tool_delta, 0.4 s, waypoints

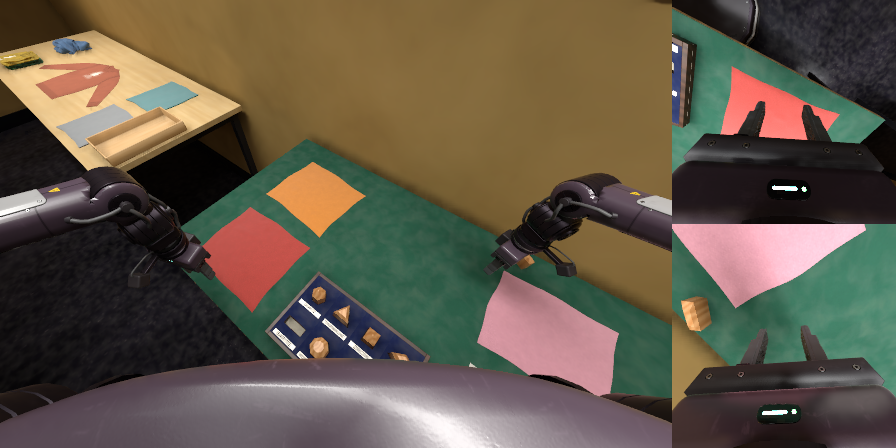R 441 601 285, -1 100 0, -87 -1 -50, 47. L -348 564 253, 0 100 0, -95 0 30, 53. Base. Head 0 54. Camera 1507, 0 82 58, 100 0 0

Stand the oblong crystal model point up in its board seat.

R520338508501500525500 L500500500500500500500 B500500500 E499500
